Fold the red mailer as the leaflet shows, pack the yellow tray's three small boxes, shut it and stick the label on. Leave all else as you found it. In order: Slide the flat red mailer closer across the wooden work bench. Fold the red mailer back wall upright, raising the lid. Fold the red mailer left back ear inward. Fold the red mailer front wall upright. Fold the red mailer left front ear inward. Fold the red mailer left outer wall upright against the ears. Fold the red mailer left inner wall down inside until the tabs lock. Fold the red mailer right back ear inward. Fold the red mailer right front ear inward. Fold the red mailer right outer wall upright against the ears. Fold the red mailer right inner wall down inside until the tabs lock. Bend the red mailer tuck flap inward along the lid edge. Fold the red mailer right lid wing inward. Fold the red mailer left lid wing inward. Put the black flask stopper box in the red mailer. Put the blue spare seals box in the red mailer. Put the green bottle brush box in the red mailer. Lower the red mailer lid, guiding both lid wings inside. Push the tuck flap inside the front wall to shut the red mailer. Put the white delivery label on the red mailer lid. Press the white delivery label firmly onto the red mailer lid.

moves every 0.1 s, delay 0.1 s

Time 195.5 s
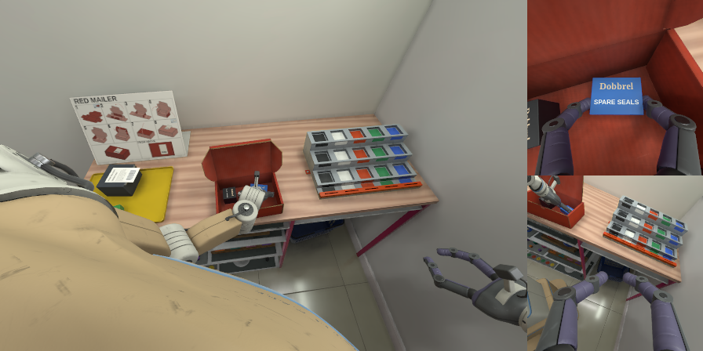C552 R602620283478561576588480542021t500481646i500519647e616579176 L494677364504580560600500493069t500545646i500460647e451606282 E531553

hold
Le496500506
Le487499514
L499499500e481497521
Le481496523
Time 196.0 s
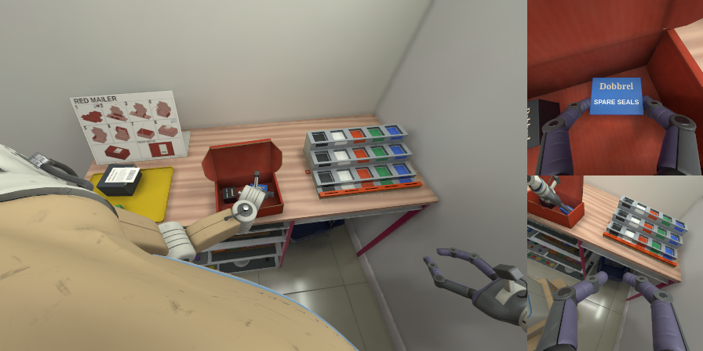C552 R602620283478561576588480542021t500481646i500519647e616579176 L494676364504580560600500493069t500545646i500460647e448606285 E531553

Le483494523
Le485493523
Le487492522
hold
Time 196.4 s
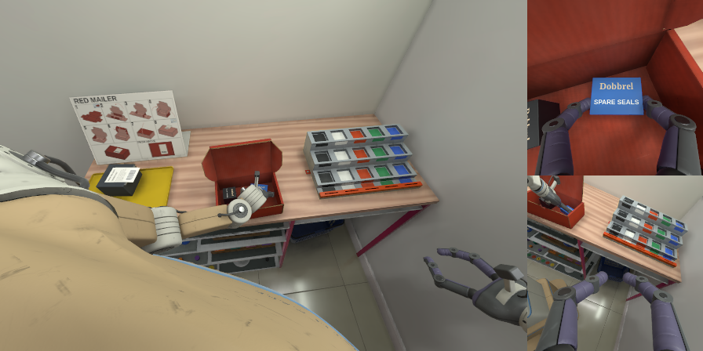C552 R602620283478561576588480542021t500481646i500519647e616579175 L494677364504580560600500493069t500545646i500460647e441604294 E531553

hold
L499499499
hold
hold
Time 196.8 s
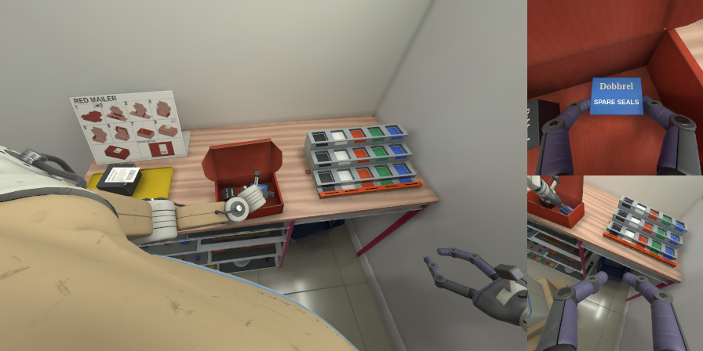C552 R602620283478561576588480542021t500481646i500519647e616579175 L494677364504580560600500493069t500545646i500460647e439603297 E531553

Lt500494500i500510499
Lt500499500i500502500
Lt500502500i500498500
Lt500504500i500496500
Lt500506500i500492500
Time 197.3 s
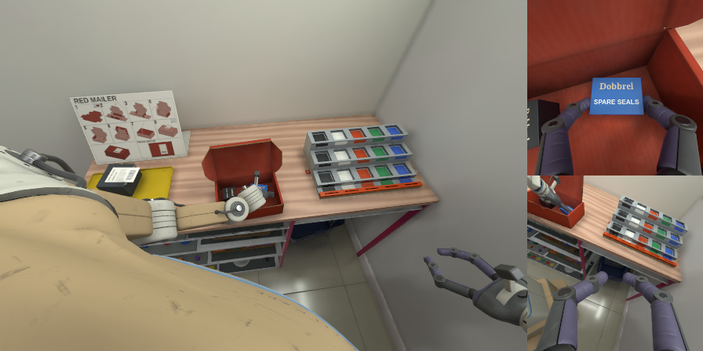C552 R602620283478562576588480542021t500481646i500519647e616579175 L494677364504580560600500493073t500547646i500458647e439603297 E531553

Li500492500
Lt500501500i500495500
hold
Lt500498500
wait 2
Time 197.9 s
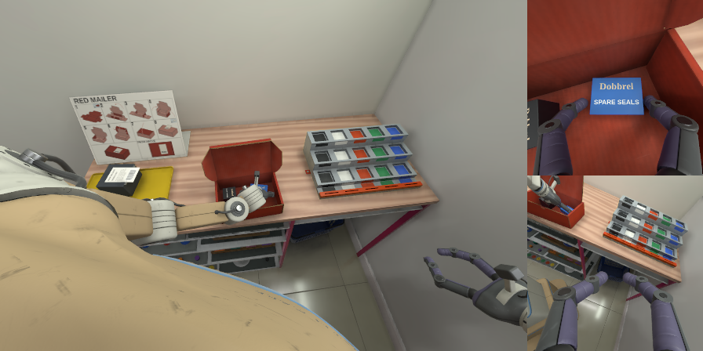C552 R602620283478561576588480542021t500481646i500519647e616579175 L494677364504580560600500493083t500550646i500451647e439603297 E531553

hold
L498498499
hold
L499497500
L499494500
L499487500
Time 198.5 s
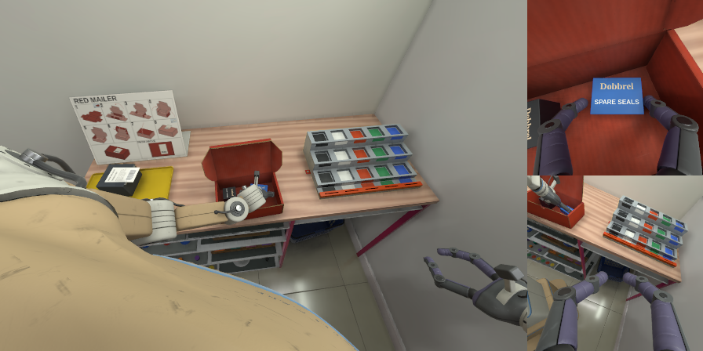C552 R602620283478561576588480542021t500481646i500519647e616579175 L494676364504580560600500493083t500550646i500451647e439603297 E531553

L498476499e490496507
L499464500
L499455500
L499459500
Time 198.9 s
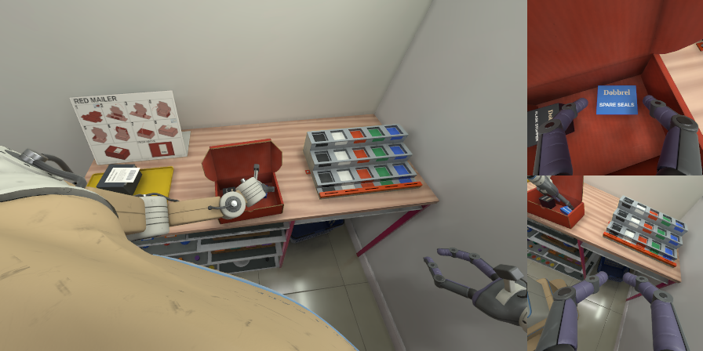C552 R602620283478561576588480542021t500481646i500519647e616579175 L494665364504580560600500493083t500550646i500451647e434602299 E531553

L499476499
hold
hold
L477498494500498501500
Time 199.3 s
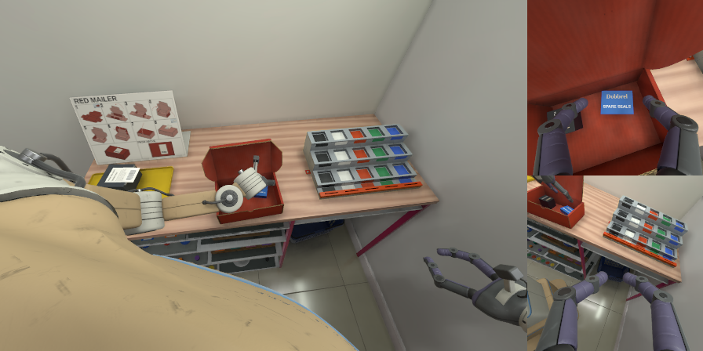C552 R602620283478561576588480542021t500481646i500519647e616579175 L494656364504580560600500493083t500550646i500451647e431600301 E531553

L455497487499496502500
L444496483498496503500e455491493
L445496484498496503500
L444497484498495503500
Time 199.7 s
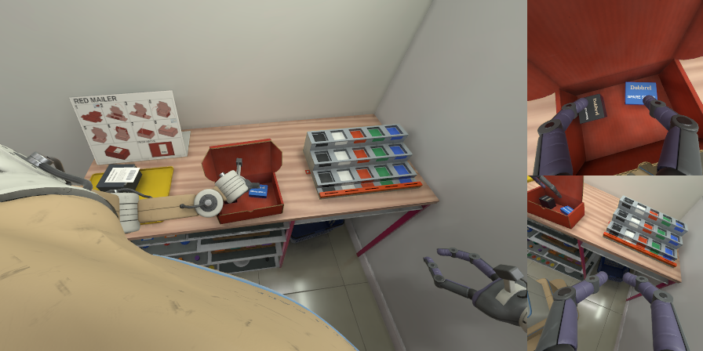C552 R602620283478561576588480542021t500481646i500519647e616579175 L477655359499581558600503497083t500550646i500451647e419598300 E531553

L446497485498495502500
L446497485497495502500
L446497485497495502500
L445499487497495502500e478496453
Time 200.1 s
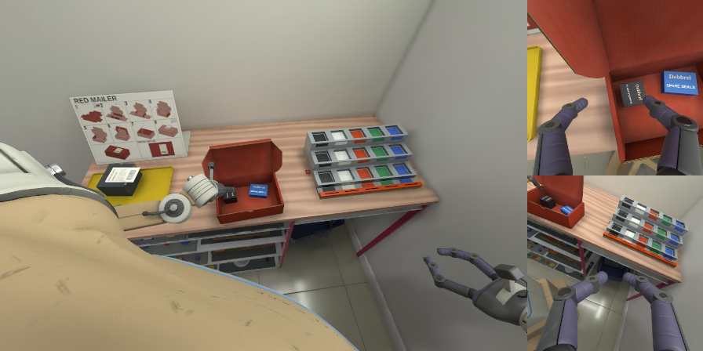C552 R602620283478562576588480542021t500481646i500519647e616579175 L454654352493583555600506504083t500550646i500451647e403594290 E531553

L446501491497495502500
L444502493497494502500
L441502493497494502500e512506449
L441502494498494501500e514504462
